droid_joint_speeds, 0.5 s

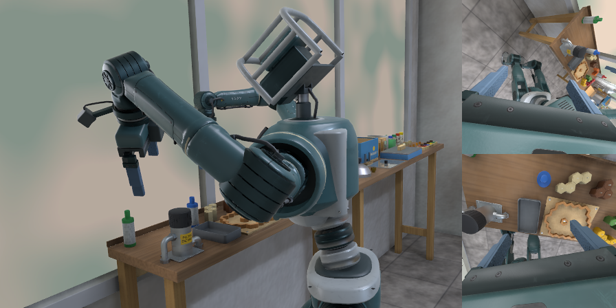R joints 141 56 -124 113 -62 89 -131, 387 -263 1118, 0 0 -100, 0 -100 0, 110. L joints 42 101 -3 111 -43 101 -137, 292 352 1222, 14 -46 -87, 15 -86 48, 110. Torso joints 407. Base. Camera -115 1104 1379, 29 -94 -16, -96 -29 -5

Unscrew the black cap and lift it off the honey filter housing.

[0.01, 0.00, -0.03, 0.00, 0.00, -0.02, -0.01, 0.00, 0.76, -0.69, -0.89, -0.01, -0.28, -0.01, -0.07, 0.00, 0.004, 0.000, 0.000, 0.000]
